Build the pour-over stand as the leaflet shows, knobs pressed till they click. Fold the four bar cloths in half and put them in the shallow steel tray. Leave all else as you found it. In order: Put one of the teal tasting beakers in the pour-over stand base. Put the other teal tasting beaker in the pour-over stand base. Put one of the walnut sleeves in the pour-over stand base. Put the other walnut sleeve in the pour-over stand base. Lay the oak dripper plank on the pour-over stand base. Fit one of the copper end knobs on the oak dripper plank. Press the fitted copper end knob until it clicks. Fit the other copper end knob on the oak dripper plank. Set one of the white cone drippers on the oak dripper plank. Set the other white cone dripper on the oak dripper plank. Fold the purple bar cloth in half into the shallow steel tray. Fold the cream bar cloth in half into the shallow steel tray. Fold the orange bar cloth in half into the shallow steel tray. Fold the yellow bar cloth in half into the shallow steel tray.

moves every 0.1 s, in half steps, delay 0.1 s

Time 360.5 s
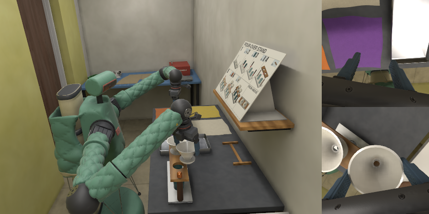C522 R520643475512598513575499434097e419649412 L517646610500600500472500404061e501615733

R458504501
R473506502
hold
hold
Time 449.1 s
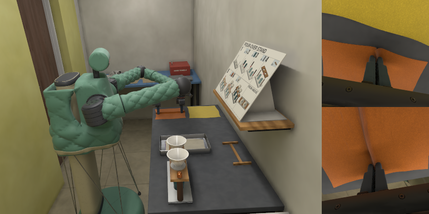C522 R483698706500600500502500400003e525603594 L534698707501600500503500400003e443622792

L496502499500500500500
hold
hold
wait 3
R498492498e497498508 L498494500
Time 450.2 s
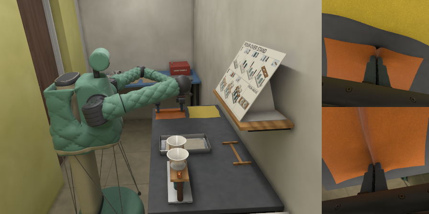C522 R483693707500600500502500400002e524600594 L534693708500600500503500400002e442622793

R498418498e498492500 L498418498e500476500
R498416498e495466495 L498416500e500474498
R498416498e493458495 L498414498
R499414492500502500500e493458491 L497414491500502500500
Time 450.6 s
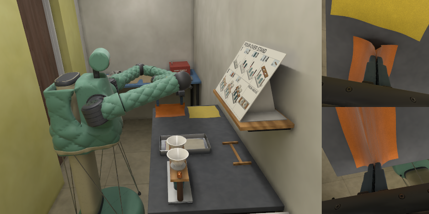C522 R483677706500600500502500400002e524593591 L534677708500600500503500400002e441616793

R499420482e499472480 L499418482
R503430460e504474466 L505430460
R506448442498500500500e508478453 L506448440498500502500
R508468424496500499500e511484443 L508466424
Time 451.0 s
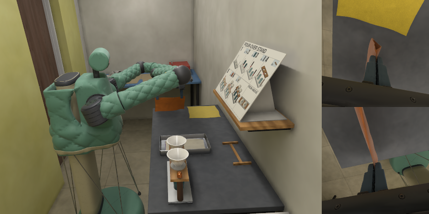C522 R484662701500600500501500400002e523583585 L534662702500600500502500400002e444611791

R507482418e514494438 L508482416498500500500
R506492416496500501500e515500434 L508492414498500500500
R508496416 L508496416496500499500
R508496416496500499500 L506496416496500499500
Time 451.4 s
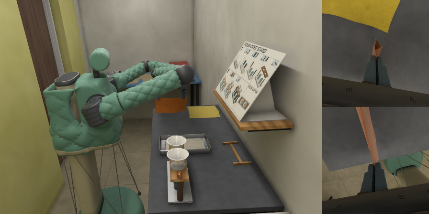C522 R486659685500600498501498400002e526579571 L536659686500600498502498400002e456608785

R508496416496500499500 L506496416496500499500
R506496414 L509494412e566494456
R508496414496500501500 L508494414496500499500e562494456
R509496412 L509494412e562494454
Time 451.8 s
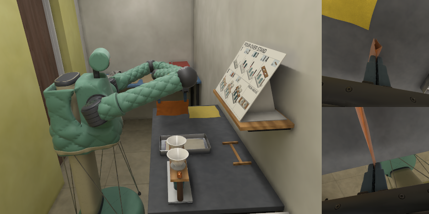C522 R488658667500600496501496400002e528578555 L538658668500600496502496400002e469607777

R508496416496500499500 L508496416496500499500e561500449
R508496416 L508496414e561500449
R508496416496500499500 L508496416496500499500e560500445
R508496414 L508494416
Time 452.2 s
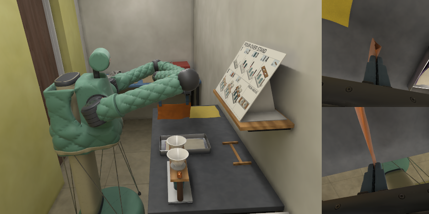C522 R490658650501600494502494400002e527577539 L540658651500600494502494400002e481605767

R506494416496500501500 L508496416496500499500
R508494416e487504417 L508496414
R508496414496500499500 L508496414496500499500
R506496414496500499500 L508494416
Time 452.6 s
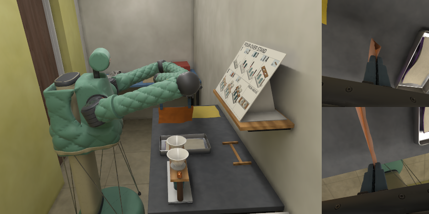C522 R492658633500600492502492400002e525577521 L543658634500600492502492400002e493604756

R506496414 L508496414496500499500e552502432
R508496414496502499500 L508496414e550500429
R508496414 L508494414496500499500e546500433
R508494416496500501500 L508496414
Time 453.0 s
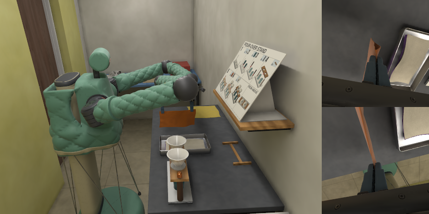C522 R494658615501599490501490401002e521577503 L545657616500599490502490401002e503603743

R508494418 L508496416496502499500
R508496416496500499500 L508496416
R508496416496500499500e458514414 L508494418496500499500
R508496416496500499500e453514415 L508494416
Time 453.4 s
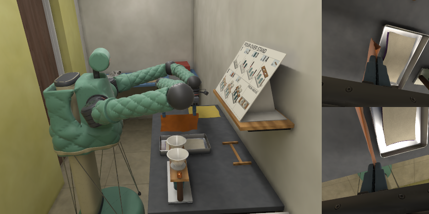C522 R496657598500599488501488401002e513580485 L547657599500599488501488401002e511603728

R508496418496500499500e451518417 L508494418496500499500
R508496418496500499500e449522417 L508496416496500499500
R508494418 L508496418
R507494420496500499500 L507496420496500497500
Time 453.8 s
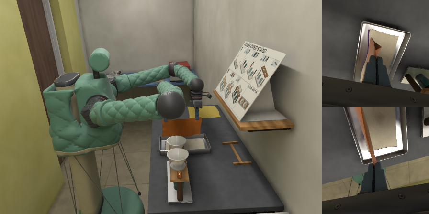C522 R498657580501599486501486401002e502582466 L549657581500599486502486401002e518603713

R507496420 L507496420e523506425
R507496420494500501500 L507494420496500499500e521504420
R507496422 L507496422496500499500e519508422
R506506430494502499500 L506506430494500499500e517522434
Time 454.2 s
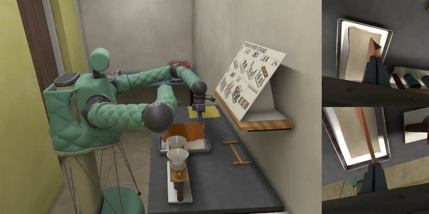C522 R500656563500599484502484401002e489587450 L551656564500599484502484401002e522602698

R503516444492500499500 L503518444492500499500e512526451
R502518466 L502518466492500499500e510528467
R499516484494500501500 L501514484494500499500e505524483
R497506495 L499506494
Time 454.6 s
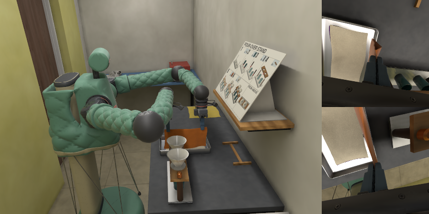C522 R502660552500598480501480402002e480591441 L552660553501598480501480402002e525605688

R496500499
hold
hold
hold
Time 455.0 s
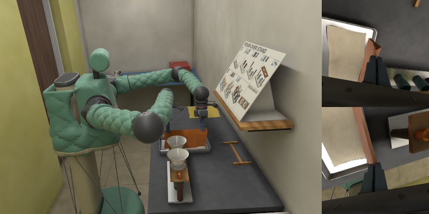C522 R501661551500598479501479402002e480592441 L552661552501598479501479402002e525606688

hold
R499498506 L497496506
R496496510 L497496508
R497496508
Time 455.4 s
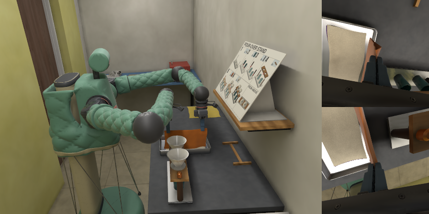C522 R502661552500598479501479402002e480592441 L552661553501598480501480402002e525606688

L497498504
hold
hold
hold
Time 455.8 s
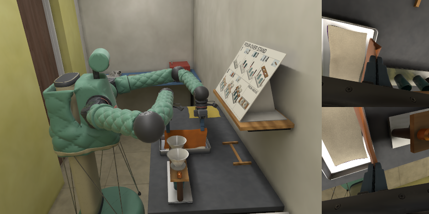C522 R501661552500598479501479402002e481592441 L552661553501598480501480402002e525606688

hold
hold
hold
hold
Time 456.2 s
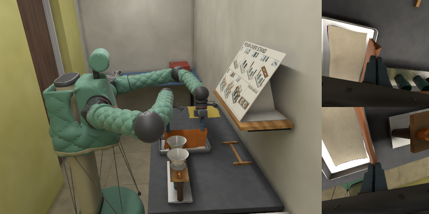C522 R501661552500598479501479402002e481592441 L552661553501598480501480402002e525606688

hold
hold
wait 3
R497500504 L498500502
R497504504498500500500 L500504502498500500500
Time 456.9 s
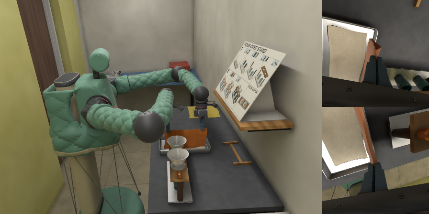C522 R501661552500598479501479402002e481592441 L552661553501598480501480402002e525606688

R497514504496500499500 L499512504496500501500
R499520504494500499500 L499520506494500501500
R498524510494500499500e524504516 L498526510494500499500
R499526516494500499500 L499526516494500499500
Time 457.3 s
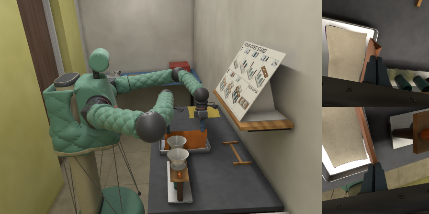C522 R501664553500597477501477403002e483593443 L552664554500597477501477403002e525609690

R496524522494500501500 L498522522494500499500
R496522526494500501500 L496522526494500501500
R497520528494500499500 L498520526494500501500
R497520528494500499500 L498520526494500499500
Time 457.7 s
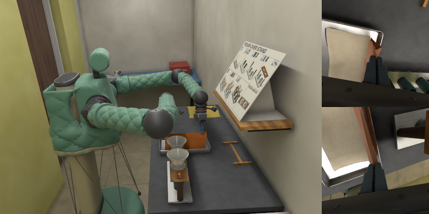C522 R501669556500596473501473404002e490592449 L552669557500596473502473404002e524613695

R497520528494500499500 L498520526492500499500
R497520528494500499500 L497520528
R497520528494500501500 L497520528494500499500
R497520528494500501500 L497520528494500499500
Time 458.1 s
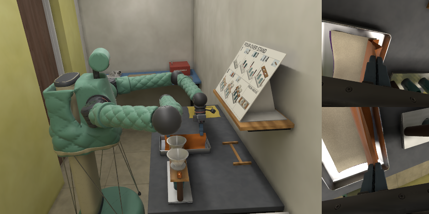C522 R501674562501595469501469405002e498593457 L552674563500595469501469405002e523618702

R497520528 L497520528494500501500
R498520526496500499500e531508535 L497520528
R498522526e530510539 L498522526498500500500
R497522528e529512535 L498522526498500500500
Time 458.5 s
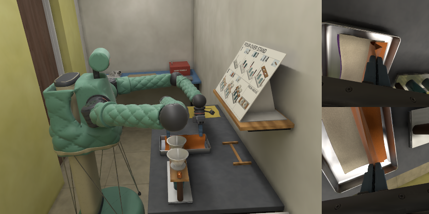C522 R501679567500594466501466406002e505594465 L552679568500594466502466406002e521622709

R498522526498500500500 L498522526498500500500
R498522526 L498522526498500500500
R497522528498500500500 L498522526498500500500
R495522528 L497522528498500500500
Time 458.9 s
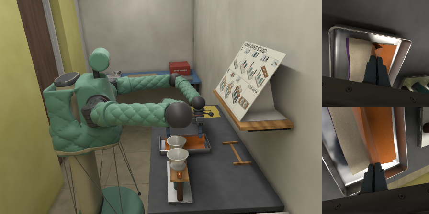C522 R501684572501593464501464407002e511596473 L552684573500594465501465406002e519625714

R495524528498500500500 L497522528498500500500
R498522526 L498520526498500500500
R498520524498500500500 L498520524498500500500
R497516520 L499516520
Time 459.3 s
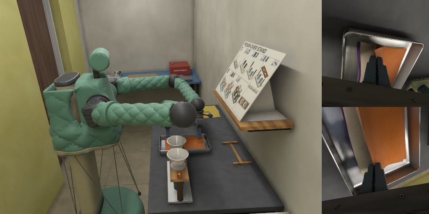C522 R501689578501593463501463407002e516599480 L552689579500593464502464407002e517629719

R497510516 L497510516498500500500
R498506510 L498504510
hold
L498498502
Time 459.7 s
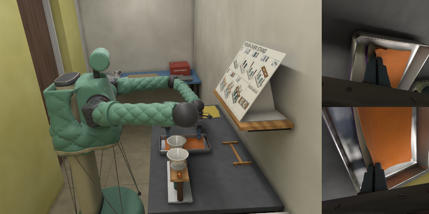C522 R501692581501593463501463407002e518601484 L552693582500593463501463407002e515631723

R498496502
hold
R498498502498500500500
R498498502
hold
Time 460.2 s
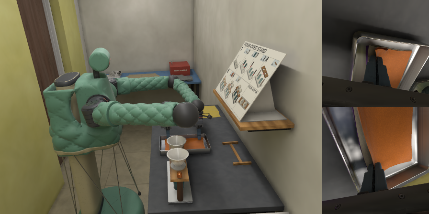C522 R501693581501593463501463407002e519601484 L552693582500593463501463407002e515631723

L496496499
hold
hold
hold
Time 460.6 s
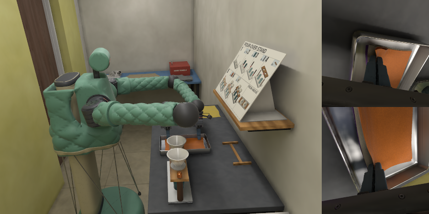C522 R501693581501593463501463407002e519601484 L551693582500593463501463407002e515631723

R498498502500500500515 L498498502500500500515
hold
hold
hold
hold
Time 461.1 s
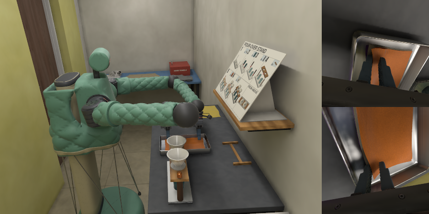C522 R501693581501593463501463407017e519601484 L551693582500593463501463407017e515631722

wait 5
R498496500
hold
hold
R498498502
hold
hold
R497492504 L500492502
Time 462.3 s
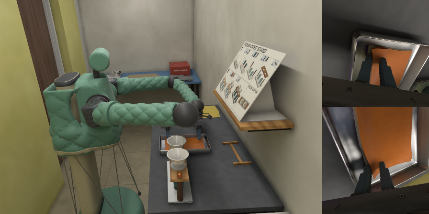C522 R501693581501593463501463407017e519601484 L551693582500593463501463407017e515631723

R497486506 L499486506
R498476512 L498476512
R497468518e504482513 L497466518
R498460522e504474515 L497458520
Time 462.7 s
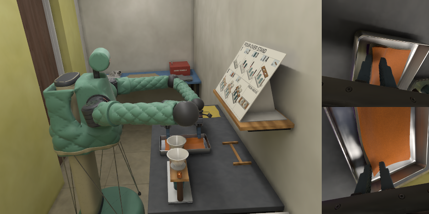C522 R501689582500593463501463407017e519600485 L552690583500593463502463407017e515630724

R498456524500500500505 L496456524500500500505
R497454528506500499500 L497456528506500499500
R497454532512500500510 L499454532514500500510e502458502
R494456534518500501500 L497454532518500501500
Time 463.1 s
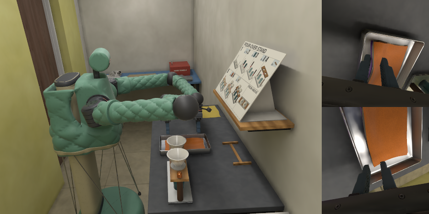C522 R501681587501594465501465406027e519594488 L551681588501594465501465406027e513625727

R494460534520500501504 L495458532520500499504
R497462532520500499500 L495460532518500499500
R497468528516500499500 L495466528516500501500
R499476520512500500500 L498476522512500500500
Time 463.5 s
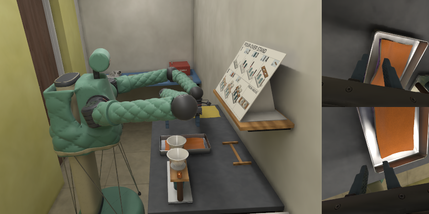C522 R501673594501598478501478402031e517593485 L551673595501598478502478402031e513615727

R498484514 L498484512508500501500
R499490508504500501500 L497492506504500501500
R497494504
hold
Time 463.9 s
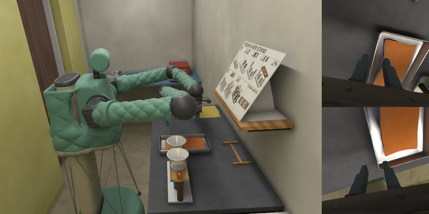C522 R501670596500599483501483401031e517592484 L551671597500599483502483401031e513611727

L498496502
R498498502500500500507 L498496502500500500507
R499498508 L501496508
R502498514500500500513 L505498517502498500513
R508500526502494498500 L512500536502494500500
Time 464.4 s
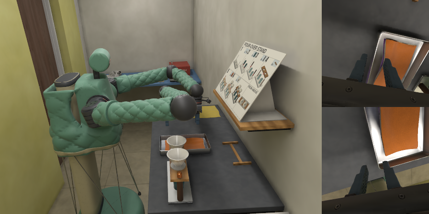C522 R501670597500599483501483401031e517592484 L551671598500599483502483401038e513611727

R516502535504488499500e514506523 L517502556504488499500
R526504541504480501500 L522504577504480499500
R532506542502474500500 L526504587504474501500
R534508542502470500500 L527508594502470500500e466506555
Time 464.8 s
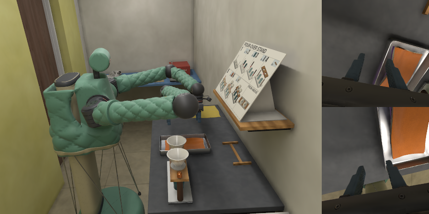C522 R504671603502599485509485402044e519592489 L555671608502599486510486402044e509610734

R538506541504470501500 L527506596502470500500
R540506541504470501500 L525504593504470501500
R541506543504470501500 L523506593504470501500
R541506545504470501500 L521506593504470501500
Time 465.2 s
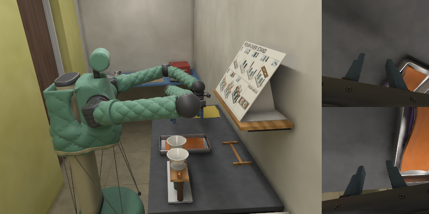C522 R512673611503599488530487406044e523595496 L561673628504599488531487406044e501611746

R543506546504470501500 L521508595504468501500e464504545
R545506546504468501500 L521506595504468501500
R547506546504468501500e516516539 L521506595504468503500
R549508547504468501500 L519506594504468503500
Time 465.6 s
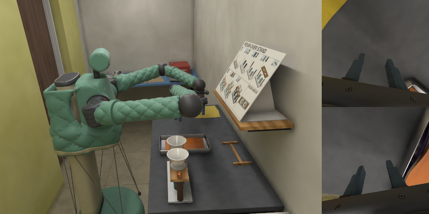C522 R522675621505599491550490414044e526599503 L565675647505599491551490415044e492611757

R551508549504468501500 L515506592504468501500
R553508549504468501500 L513508593504468501500
R554504552502468500500 L513506593502468502500
R556506554502466500500 L513506593502468502500e471506526
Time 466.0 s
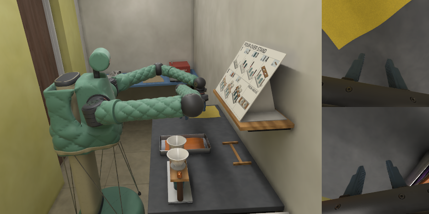C522 R533677632505600494569492428044e529601511 L569677667506600495570492429044e484612766

R558508556504466503500 L513506593504466503500
R562508557504466503500e515524559 L511506593504466503500
R561508559502466502500 L509506591502466502500
R562506563502466500500 L507506590502466502500
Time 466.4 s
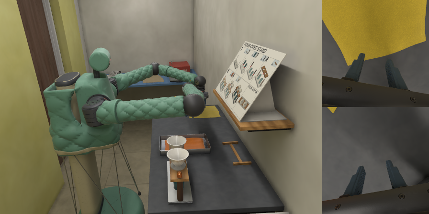C522 R545679644504600497585495447044e532605521 L572680687504600497585495447044e475613773

R564508565504464503500 L507506592504464503500
R564506567504464503500 L508506588503464505500e482504513
R564506567502466502500e508524586 L506506584501466504500
R562506567502468500500 L505506578502468502500
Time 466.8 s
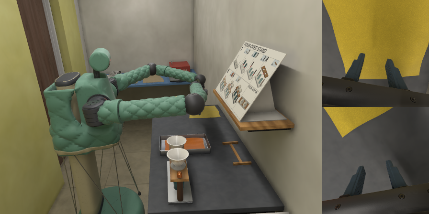C522 R559681658502600499595498470044e534610535 L574682707502600499596498471044e468614778

R562508567502468500500 L505508578502468502500
R558520566502472502500 L508520572502470502500
R550534563502476502500 L511532567502476502500
R537548549e495542580 L514546551
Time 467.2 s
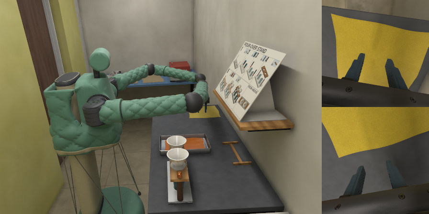C522 R572684672500600500600500492044e535614552 L576685724500600500600500493044e463615782

R522552536500496498500 L514552537500496500500e513526492
R511540520 L509540522e516518490
R504524511 L504522513
L499506504
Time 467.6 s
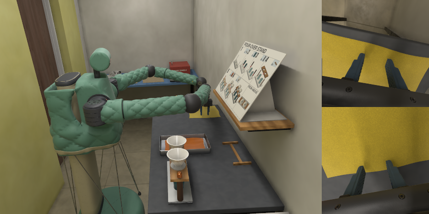C522 R578695681499600500600501498044e534620563 L579695733499600500600501499044e463618782

R498500502
L498496498
hold
hold
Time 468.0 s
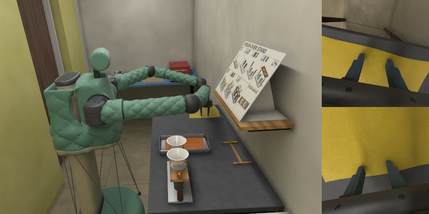C522 R578696682500600500600500498044e534621564 L579697733500600500600500499044e463619782

hold
R499496496 L499494496
R499496494 L499494494
hold
hold
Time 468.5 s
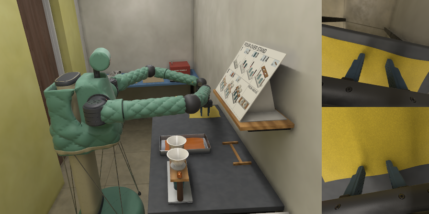C522 R578696682500600500600500498044e534621564 L579696733500600500600500499044e464619782

hold
R496498497 L498498500
R496500497 L498500500
R496504497 L498504498
R498508498 L498506498
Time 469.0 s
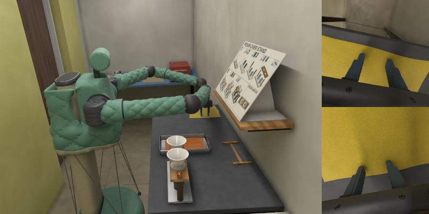C522 R578697681500600500600500498044e534621563 L579697733499600500600500499044e464619782

R498506498 L498504498
R496504497 L498502498
hold
hold
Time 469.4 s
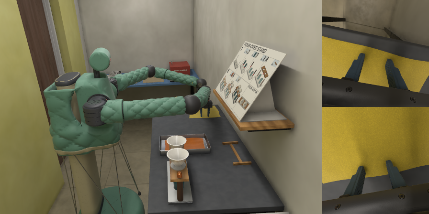C522 R578698681500600500600500498044e534622563 L579698733500600500600500499044e464620781

hold
R498500498500500500494 L498502498500500500494
hold
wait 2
R496500497500500500496 L498502498500500500496
